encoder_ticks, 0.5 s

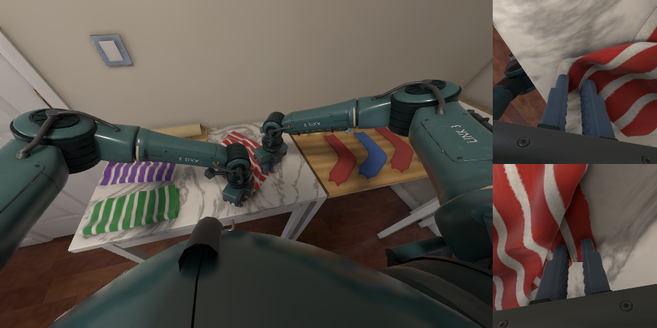R joints 89 34 -114 88 -90 65 -144, 490 -180 854, 0 0 -100, 31 -95 -1, 15. L joints 87 3 -113 92 -94 66 -36, 377 -49 854, 0 -1 -100, 80 -60 1, 15. Torso joints 428. Base. Head -11 49. Camera 105 -15 1353, 65 -13 -75, -20 -98 0
3058,2439,746,3051,1025,2785,408,15,3039,2088,763,3100,979,2802,1635,15,428,0,0,2048,1917,2602

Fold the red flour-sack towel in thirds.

3057,2439,745,3050,1024,2784,409,11,3037,2087,761,3099,977,2800,1635,12,428,0,0,2048,1918,2603
